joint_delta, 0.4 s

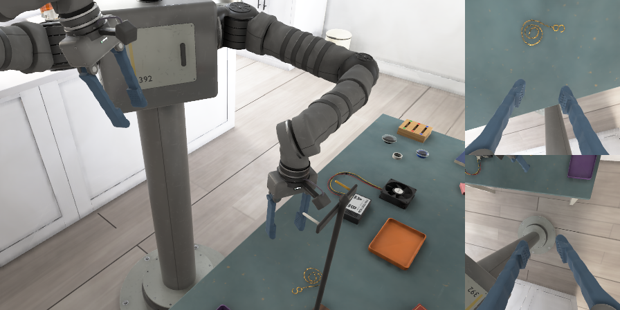R joints 113 48 -78 117 -96 113 -7, 397 -135 402, 1 27 -96, 70 -69 -18, 46. L joints 79 38 -87 101 -132 107 26, 521 164 94, -1 0 -100, -3 -100 0, 59. Camera 1043 -197 746, -75 32 -58, 38 92 1

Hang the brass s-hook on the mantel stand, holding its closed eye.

R436522517513487447819500 L467462491349502435427500
